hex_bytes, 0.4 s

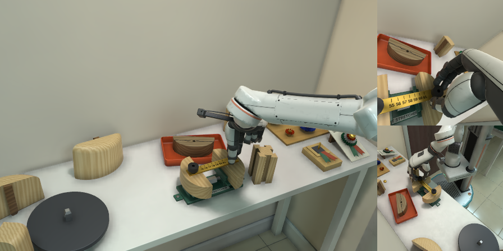R 184 762 954, 0 100 1, 23 -1 97, 28, tips 21 42 177, 34 92 178, 9 92 178, -14 60 79, -31 59 72. Base. Camera 1681, 4 57 82, 100 -6 0

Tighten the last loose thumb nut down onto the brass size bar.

8017F8800800800800B7A8007B47FF80082F8008008218008027D987780F7CA85E800800800
